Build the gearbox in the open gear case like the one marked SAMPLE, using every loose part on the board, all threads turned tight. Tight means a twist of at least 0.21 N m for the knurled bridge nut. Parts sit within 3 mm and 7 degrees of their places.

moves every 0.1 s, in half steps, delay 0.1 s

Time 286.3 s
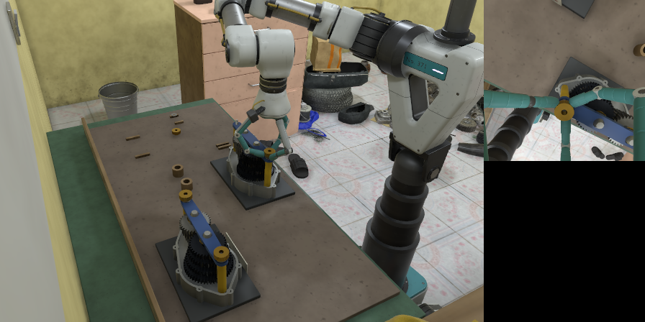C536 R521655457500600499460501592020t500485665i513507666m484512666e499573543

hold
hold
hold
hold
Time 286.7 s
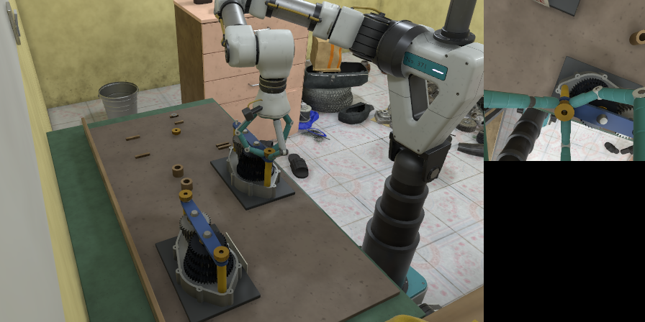C536 R521655457500600499467501594020t500485665i513508666m484512665e499573543

R504494498502516502500
R504494498502532500500
R504494498500546500500
R504494498500550500500e504492506
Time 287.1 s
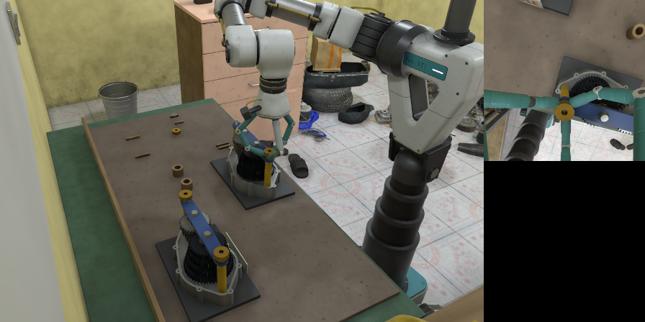C536 R521655457500600500481500598020t500485665i513508666m484512665e500572542

R506494498500550502500
R506494498500546502500
R506494498500534500500t500522486
hold
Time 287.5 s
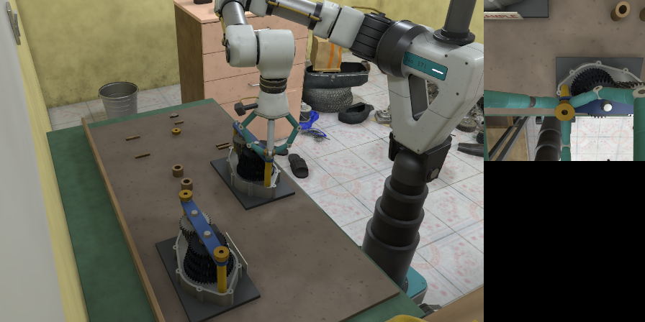C536 R521655457500600499508501600020t500485665i513508666m485512665e500571542

hold
hold
hold
R506494496500516502500
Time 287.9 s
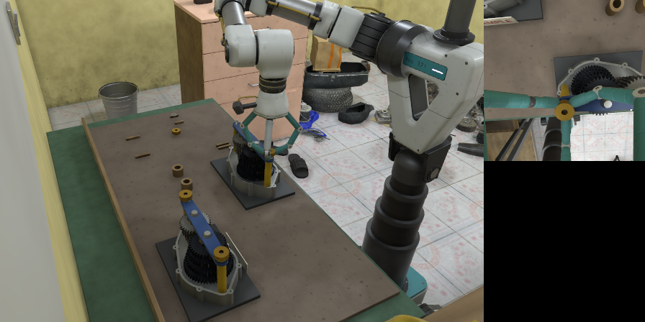C536 R521655457500600499511500599020t500485665i513507666m485512665e500571542

R506494496500532502500
R506494496500544502500
R506494496500548500500
R506494496500550500500i469486478e504492504
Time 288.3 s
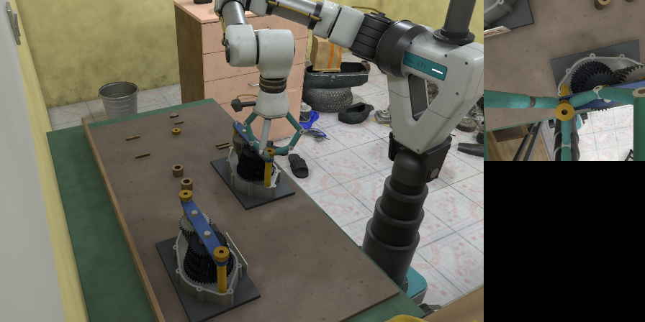C536 R521655457500600499531501595020t500485665i514507666m485512665e500570542

R506494496500548500500
R506494496502534502500
hold
R506494494
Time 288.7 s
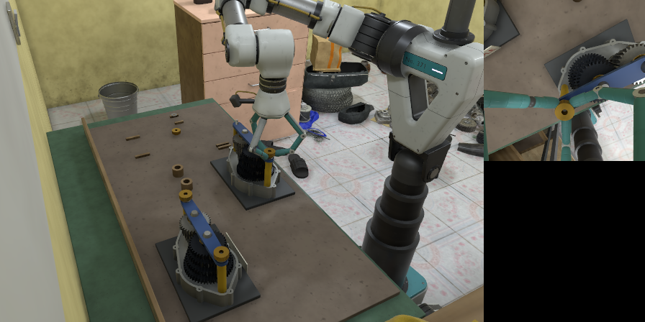C536 R521655457500600500551500586020t500485665i513508666m485512665e500569542

hold
R506494494500500500500
Rt500522487m527480479
R506494494500508500500
R506494494500524502500
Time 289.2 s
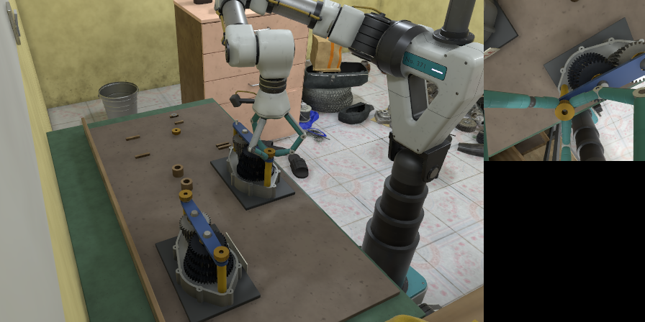C536 R521655457500600500552500586020t500485665i513508666m485512665e500569542

R506494494500538502500
R506494494500546502500
R506494494502548500500e504488502
R506494494502550500500
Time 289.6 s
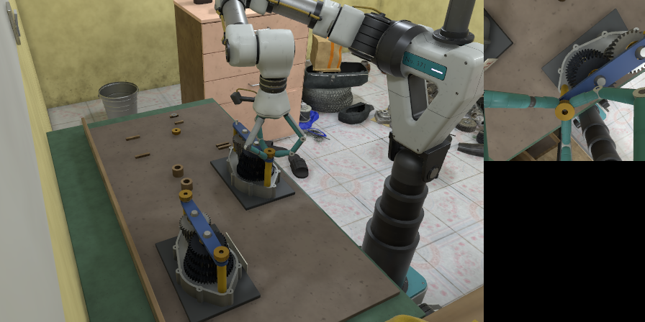C536 R521655457500600499569501573020t500485665i513508666m485512665e501568542

R506494494502542500500
hold
hold
hold
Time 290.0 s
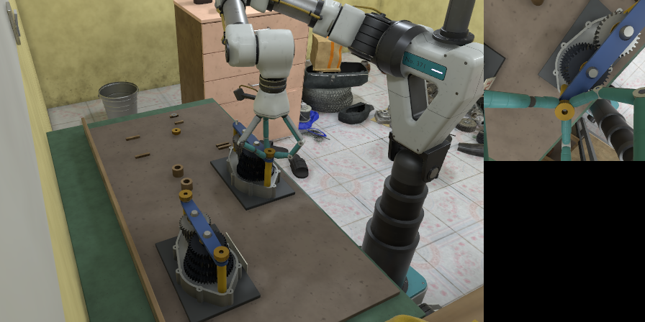C536 R521655458500600500582500557020t500485665i514508666m485512665e501567542

hold
R505494492500516502500
R505494492500534502500
R505494492500546502500i469487478m526479478
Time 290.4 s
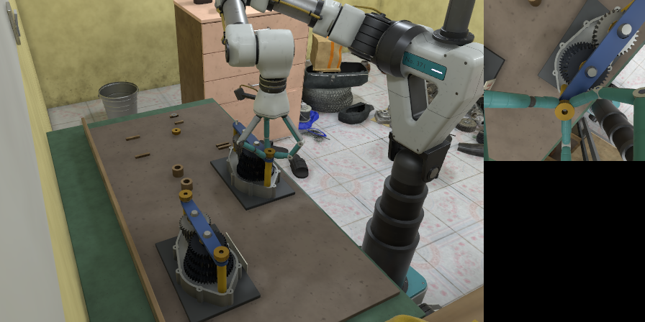C536 R521655458500600500585500553020t500485665i514508666m485512665e501567542

R505494492502550500500
R505494492502550500500
R505494492502546500500
R505494492500534502500
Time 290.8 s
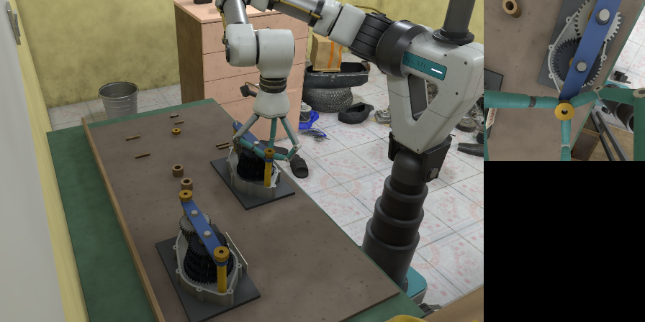C536 R521655458500600500596500526020t500485665i513508666m485511665e501566542

hold
hold
hold
R505494490502500500500i468486477m527481478
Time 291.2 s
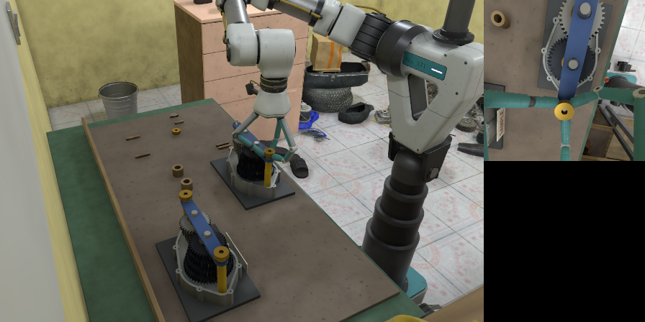C536 R521655458500600499599500515020t500485665i513508666m485511665e502566542

hold
hold
R503494490502516500500e502494502
R503494490500532500500e504492504
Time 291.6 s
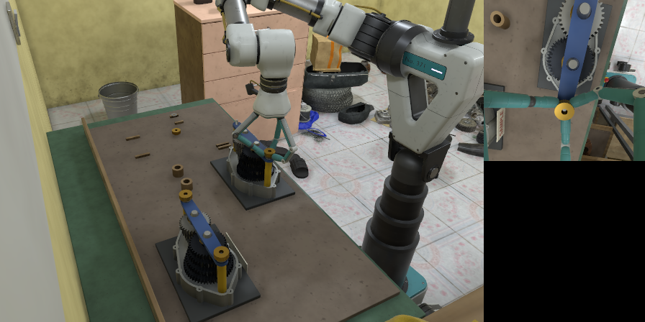C536 R521655458500600500599500514020t500485665i513508666m485511665e502565542

R503494490500544500500
R503494490500548500500i469486478
R503494490502550500500
R503494490502548500500
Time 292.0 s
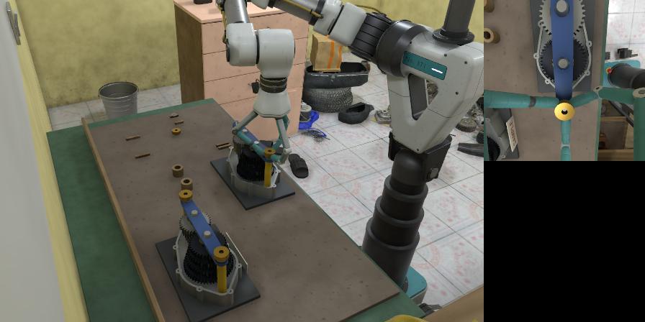C536 R521655458500600500599500487020t500485665i513508666m485511665e502564542

R503494490502534502500
hold
Rt500522486i468486477
hold
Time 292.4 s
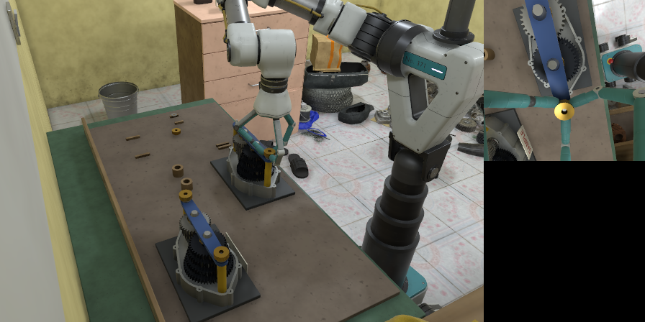C536 R521655458500600500596500473020t500485665i513508666m485511665e502563541

hold
R503494490500516500500
R501494490500532500500
R501494490500546500500
R501494490502550500500e504490500
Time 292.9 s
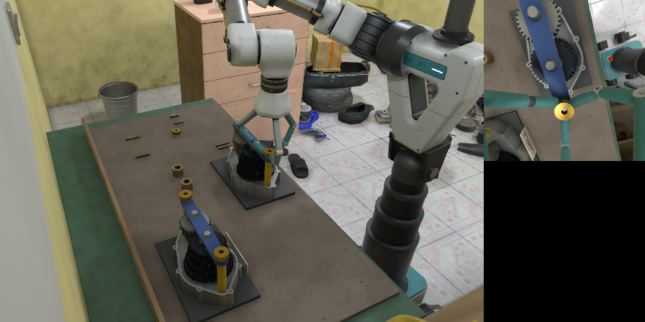C536 R521655458500600500593500462020t500485665i513508666m485511665e502563541

R501494490502550500500e504490500
R501494490502546500500e504490502
R501494490500534500500m526481479e504494504
hold
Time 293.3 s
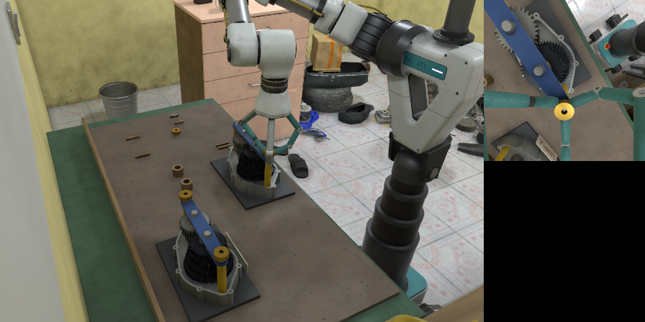C536 R522655458500600500579500438020t500485665i513508666m485511665e503561541

hold
hold
hold
R499494490500516500500i468486476
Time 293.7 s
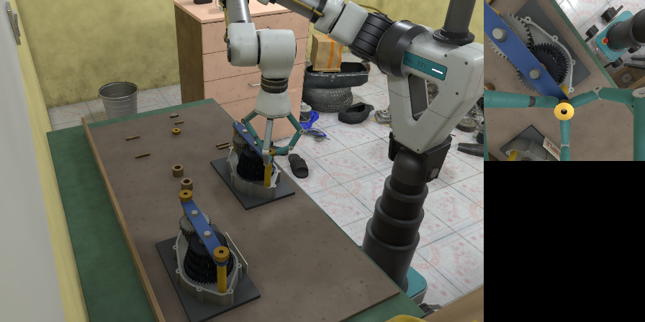C536 R522655458500600500575500434020t500484665i513508666m485510665e503560541

R499494490500532500500
R499494490500544500500
R499494490502548500500
R499494490502550500500
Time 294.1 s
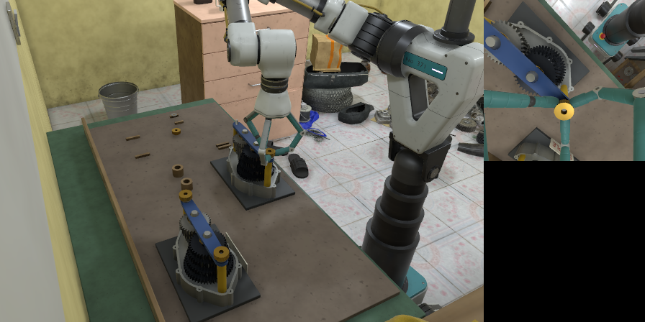C536 R522655458500600500563500422020t500484665i513508665m485510665e504560541

R499494490502548500500
R499494492500534500500i468485476m526483480
hold
R497494492
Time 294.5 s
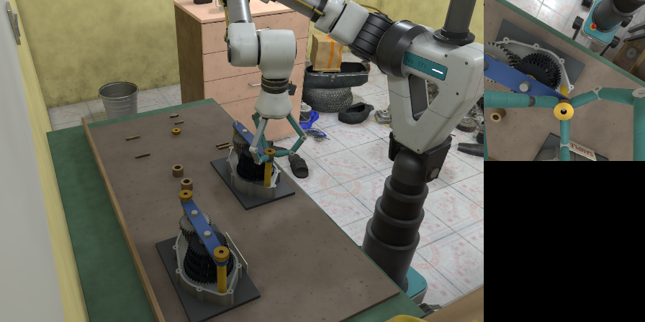C536 R522655458500600500542500409020t500484666i513507665m484510665e504559540

hold
hold
R497494492500514500500
R497494492500526500500
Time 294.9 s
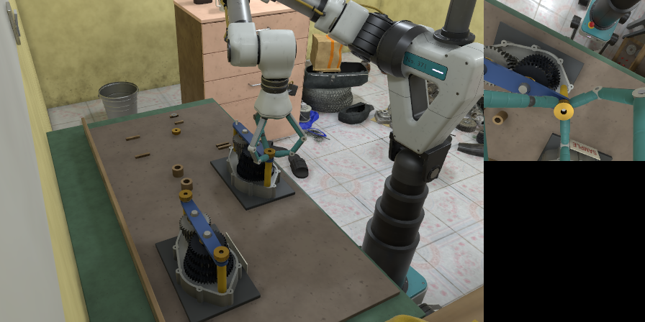C536 R522655458500600500540500408020t500484666i513507665m485510665e504559541

R497494492500526500500
hold
hold
hold
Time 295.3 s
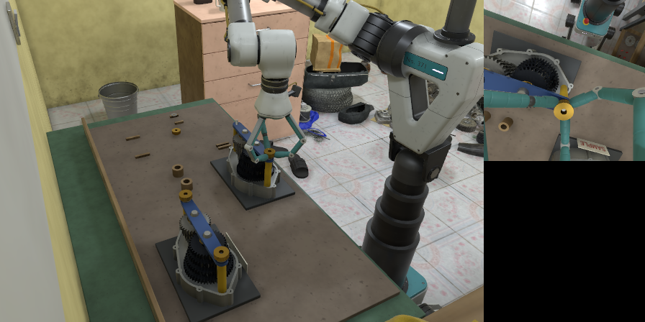C536 R522655458500600500529500404020t500484666i513507665m485510665e504558541

hold
R497494492502498500500t500512494i482492490m515490492
R497494492502492500500t500501500i499499501m501500501
R497494492502474500500t500499500i500500501m500500501e498504504
R496496494500450500500t500500499i500501500m499501500e497508508
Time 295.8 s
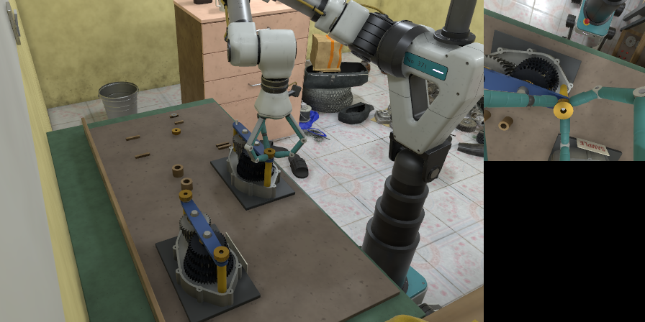C536 R522654457500600500533500406024t500481667i515507667m484510667e504558540

R498498496500416500500t500500499i499502499m498501499
R500498498500386500500t500500498i500502498m497502499
R500498498502368500500t500500498i499501498m499501499e489528511
R502498498502360500500
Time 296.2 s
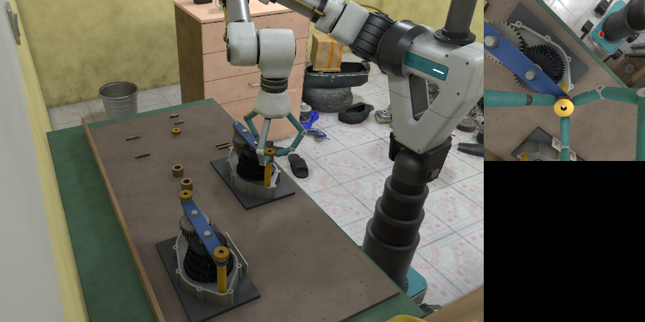C536 R521654457500600500579500439029t500479666i517511667m482512666e503561541

R502498500500360500500m501499500e493524510
R502498500500360500500i498497498
R500498502500360500500
R500498500500360502500i498495498
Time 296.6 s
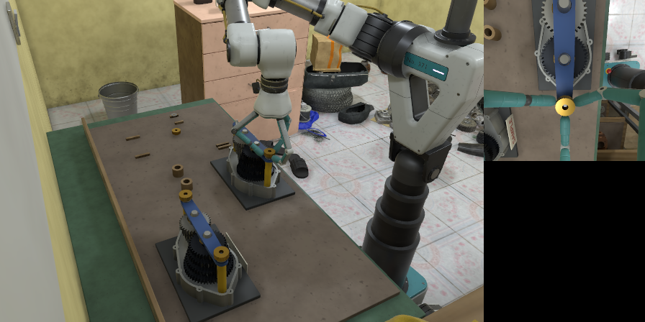C536 R521654457500600500599500516028t500479665i516512667m483511665e502565541

R500498500500360500500e493526508
R500498498500366500500i498494498
R500498498500404500500i498494498
Ri498494498
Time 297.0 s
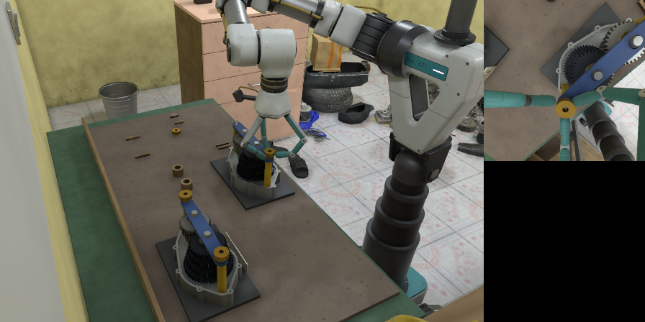C536 R521654457500600500561500579027t500479665i517510666m483511666e501569542

R502498498500482500500
hold
Ri496497498
hold
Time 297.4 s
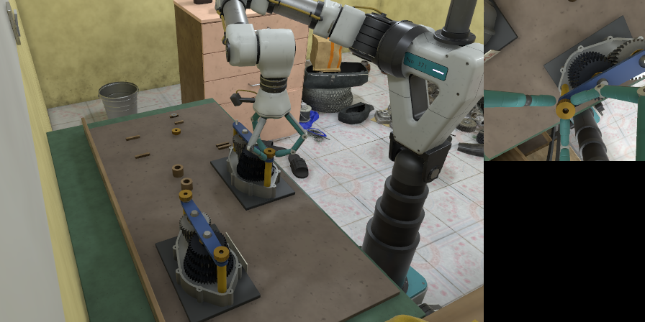C536 R521654457500600500554500584027t500479665i517507666m482511666e500569542

Rt500502502i500502501m498500502
R504498498500502500500i500503502
R504498498500504500500t500503502
R504498498500506500500t500504501
R504498498500510500500t500505500
R504498498500518502500t500505500
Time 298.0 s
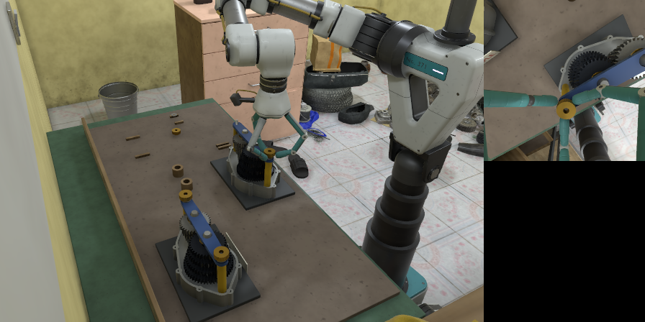C536 R521654457500600499556500583026t500484668i518510668m481511668e500569542

R504498500502524502500t500504497i494497497m505497497
R504498500502528500500t500510493i485492491m514492492e502494504
R506498500500530500500t500517487i476487484m522487486
R504496500500530500500t500523483i471485479m526485482
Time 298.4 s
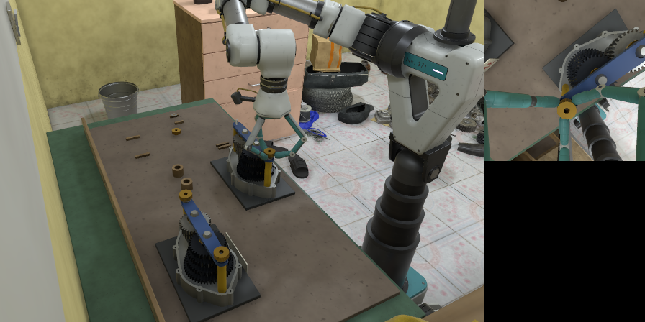C536 R521654457500600500567500574021t500486666i517509667m484509666e501568542

R504496500500530500500t500524483i469484478m528484481
R506496500500530500500m527488482
R506494500500530502500m527489483
R506494500500530502500t500522485i468483478m527490484
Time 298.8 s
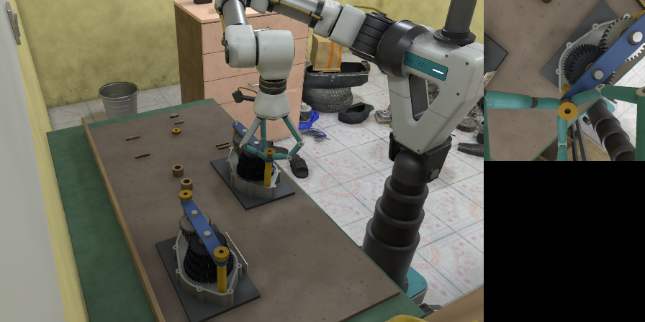C536 R521655457500600500579500561019t500488664i517509666m485506664e501568541

R506494500500524502500
R508494501498516500500
hold
hold
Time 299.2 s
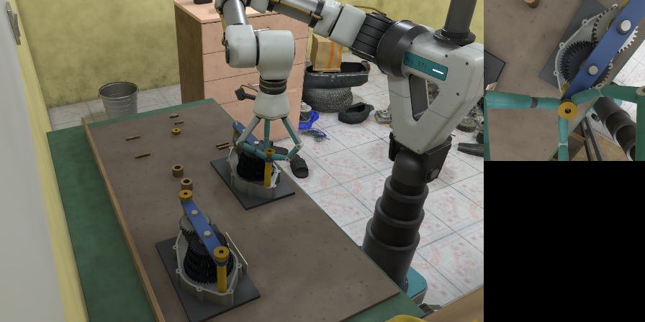C536 R521655457500600500586500551019t500488665i518507666m486507664e501567541

hold
R506494502500516502500
R506494502500532502500e506488504
R506494502500544502500i467486477m527490483
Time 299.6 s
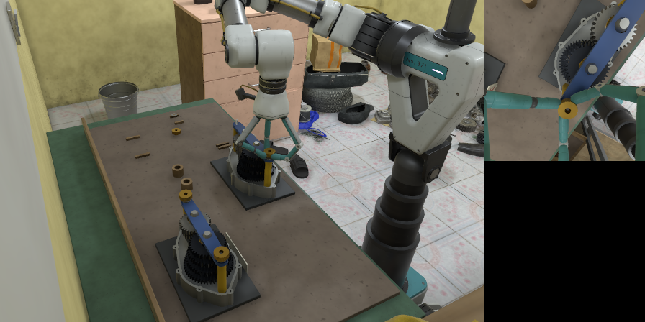C536 R521655457500600500589500546019t500488665i518507666m486507664e501567541

R508494501500548502500
R508494501500550502500
R508494501500548500500
R508494501498534500500
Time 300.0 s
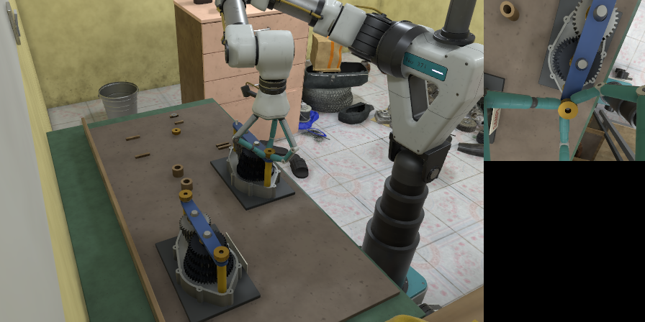C536 R520655457500600501598500520019t500488664i519506666m486508664e502565541

hold
hold
Rt500521486i465488478m525488484
R510494501500500502500
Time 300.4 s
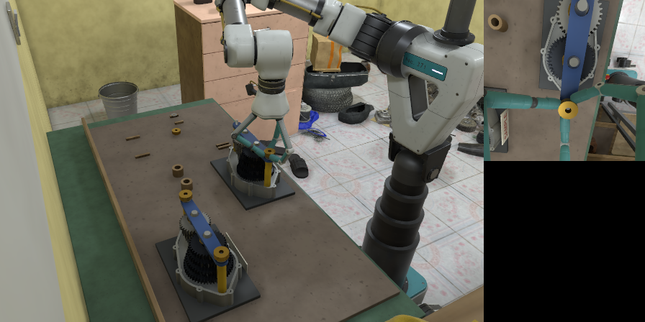C536 R520655457501600500600499509019t500488664i519506666m487509664e502565542

hold
hold
R510494499500516502500i465488477
R510494499500532502500
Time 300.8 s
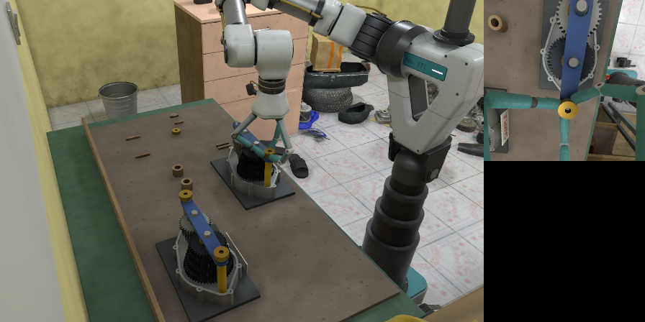C536 R520655457500600500600500509019t500488665i519506666m486508664e502565541

R510494499500544502500
R510494499500548502500
R510494499500550502500
R510494497500548502500e504490504
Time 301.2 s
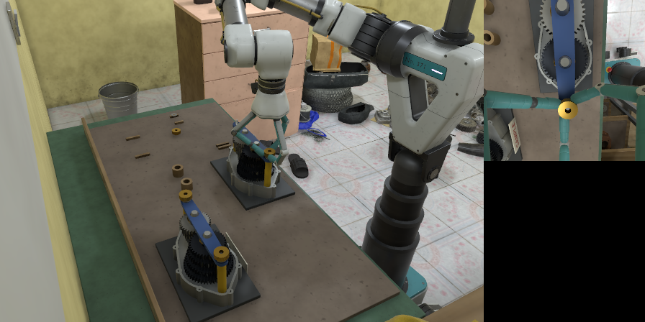C536 R520655457500600501599500484019t500488665i519507666m486508664e502564541

R510494497500534502500e504490502
Rt500520487i465489477
hold
hold
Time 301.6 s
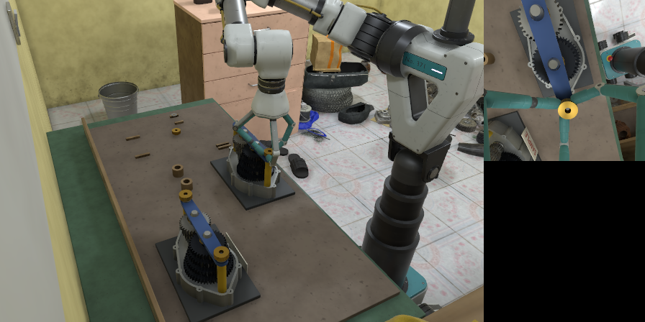C536 R520655457501600500594500466019t500488665i518507666m486507664e502563541

hold
R510494495500516502500i465488476
R510494495500532502500
R510494495500544502500
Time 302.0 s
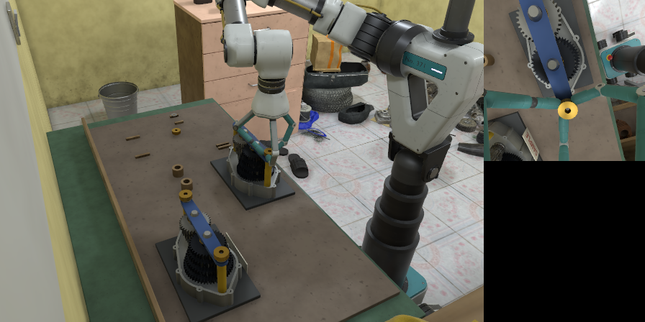C536 R520655457501600500592500462019t500488665i518507666m486507664e502562541

R510494495500548502500
R511494493500550502500
R511494493500546502500
R509494493502534502500
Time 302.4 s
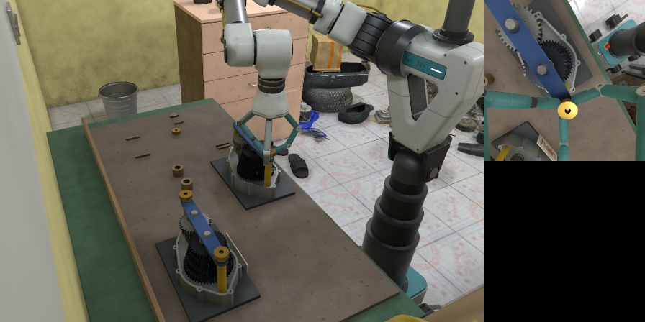C536 R520655458501600500578500438019t500488665i518507666m486507664e503562541

hold
hold
hold
hold
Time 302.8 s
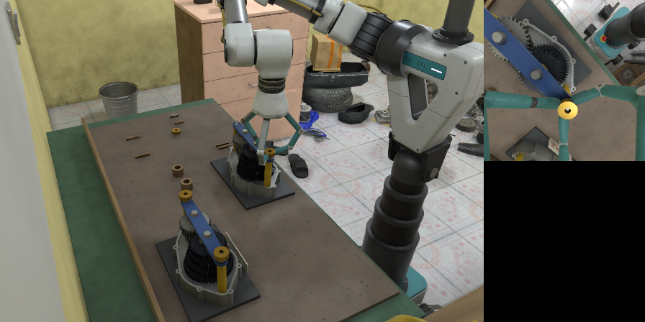C536 R520655458501600501571500430019t500488665i518508666m486507664e503561541

R509494491500516502500t500519487i465488475e504492504
R509494491500532502500e506488502
R509494491500544502500
R509494491500548502500
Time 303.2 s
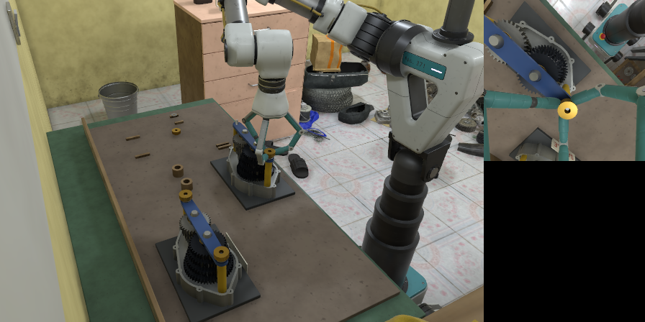C536 R521655458500600500563500422019t500488665i518507665m486507664e504560541

R507494490500550500500
R507494490502548500500
R507494488502534502500t500520488i465488475m526492485
R507492488502518502500
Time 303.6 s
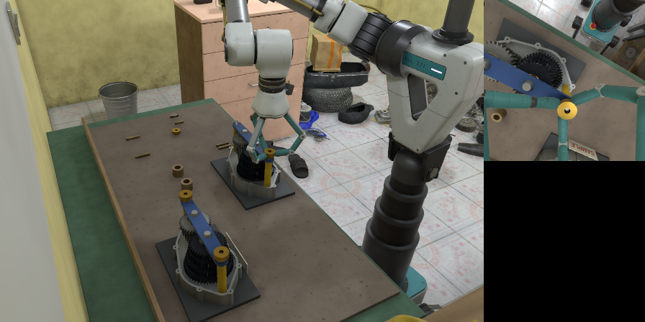C536 R521655458501600500539500408019t500487665i517508665m485506664e504559541

hold
R505494488
hold
hold
Rt500510495i480493490m515496494
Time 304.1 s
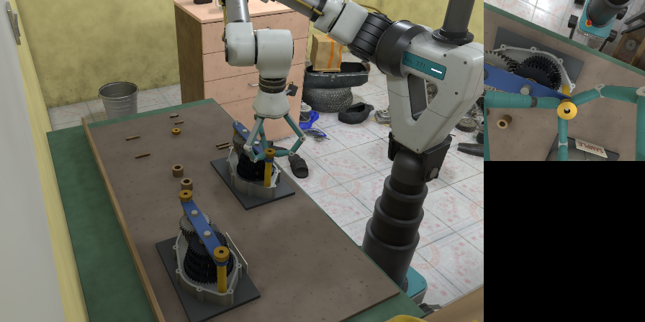C536 R521655458501600500535500406019t500487665i517508665m485506664e504558541

Rt500499500i499499501m501499501
Ri500500501m500500501
Rt500500499i500502500m499501500
Rt500501498i500502499m499502499
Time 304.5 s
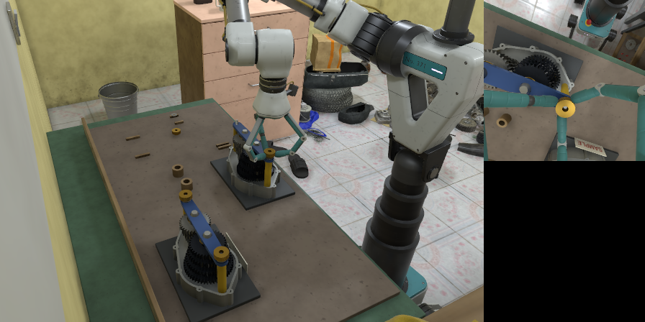C536 R521654457500600500535500406024t500482667i519508667m484505666e504558540

Rt500501498i501502499m498502499
Rt500496499i504504500m496504501
Rt500495500m497504502
Rt500495501i501502501m498504502
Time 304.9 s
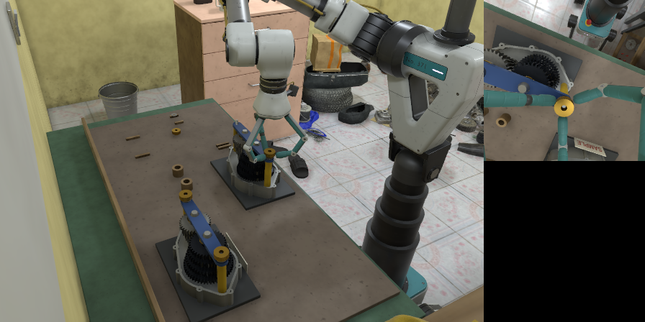C536 R521654457500600500535500406033t500478666i522512667m480509666e504558540

Rt500498501i499500501
Rt500500501
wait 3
R504496502500498500500t500501499i498499499m501499499
R506496504500492500500t500505498i494497498m505497498
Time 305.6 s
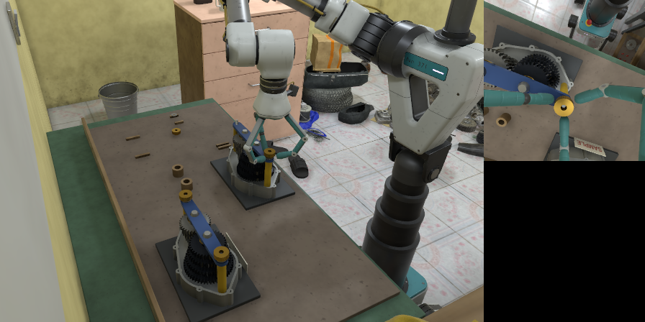C536 R521654457500600501535501406034t500476667i521512667m480511667e504558540

R506498504500474500500t500502499i498499499m502499499
R506498502500450500500t500500501i501501501m499501501
R504498500500418500500m497502502e495514508
R502498500500390500500
